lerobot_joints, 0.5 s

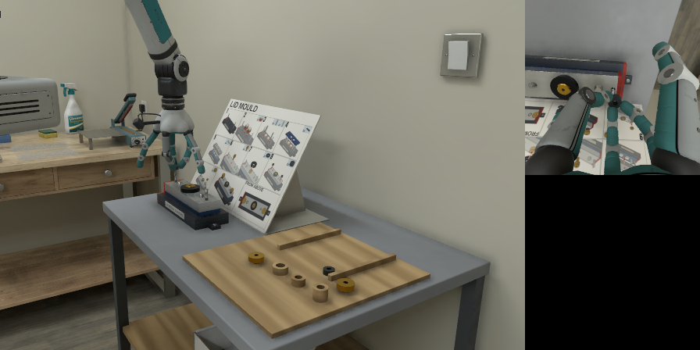R joints -3 48 98 1 34 -11, 606 30 109, 0 1 -100, 97 23 0, 16, tips 0 -13 146, 89 -29 145, 12 16 146, -9 13 147, -89 -29 145. Torso joints 841. Base. Camera -347 -787 413, 84 48 -26, 50 -87 1
{"j1.pos": -2.9, "j2.pos": 47.9, "j3.pos": 98.4, "j4.pos": 0.7, "j5.pos": 33.7, "j6.pos": -10.9, "grip.pos": 10, "thumb_x.pos": 0.0, "thumb_y.pos": -12.8, "thumb_z.pos": 146.2, "index_x.pos": 88.9, "index_y.pos": -28.7, "index_z.pos": 144.8, "middle_x.pos": 11.6, "middle_y.pos": 16.5, "middle_z.pos": 146.0, "ring_x.pos": -9.2, "ring_y.pos": 12.6, "ring_z.pos": 146.7, "little_x.pos": -88.8, "little_y.pos": -28.6, "little_z.pos": 145.1, "t1.pos": 841.5, "forward.pos": 0.0, "left.pos": 0.0, "turn_left.pos": 0.0}

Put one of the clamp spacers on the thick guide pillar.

{"j1.pos": -3.5, "j2.pos": 48.5, "j3.pos": 98.6, "j4.pos": -2.1, "j5.pos": 32.4, "j6.pos": -7.9, "grip.pos": 1, "thumb_x.pos": 0.0, "thumb_y.pos": -1.6, "thumb_z.pos": 139.9, "index_x.pos": 89.0, "index_y.pos": -28.7, "index_z.pos": 144.7, "middle_x.pos": 5.0, "middle_y.pos": 8.3, "middle_z.pos": 141.0, "ring_x.pos": -1.8, "ring_y.pos": 2.4, "ring_z.pos": 139.7, "little_x.pos": -88.9, "little_y.pos": -28.5, "little_z.pos": 145.0, "t1.pos": 841.5, "forward.pos": 0.0, "left.pos": 0.0, "turn_left.pos": 0.0}
